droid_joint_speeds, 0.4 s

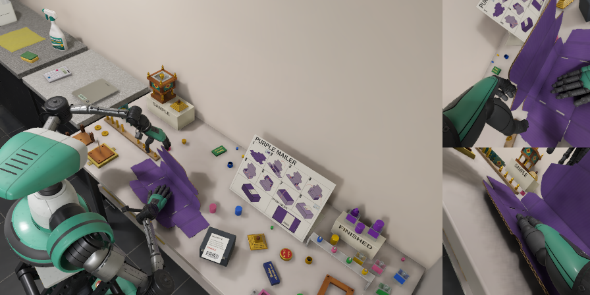R joints 40 39 -74 115 9 -44 45, 417 30 811, 21 17 -96, 73 63 27, 30, tips 55 104 74, 27 143 97, 4 154 101, -17 144 98, -39 120 88. L joints 96 57 -88 105 82 -65 22, 516 170 1016, -12 6 -99, -87 48 14, 57, tips 15 -10 124, 21 -82 125, 4 -84 125, -13 -84 122, -27 -83 111. Torso joints 280. Base. Camera -49 -924 2267, 47 53 -71, 79 -62 5

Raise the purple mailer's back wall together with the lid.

[0.00, 0.00, 0.00, 0.00, 0.00, 0.00, 0.00, 0.85, 0.000, 0.000, 0.000, 0.000, 0.000, 0.000, 0.000, 0.000, 0.000, -0.002, -0.002, -0.001, 0.000, 0.000, 0.000, -0.10, 0.20, 0.02, 0.22, 0.08, 0.15, -0.34, 0.41, 0.000, 0.000, 0.000, 0.000, -0.004, 0.001, 0.000, 0.000, 0.000, 0.000, 0.000, 0.000, 0.000, 0.000, 0.000, 0.000, 0.000, 0.000, 0.000]
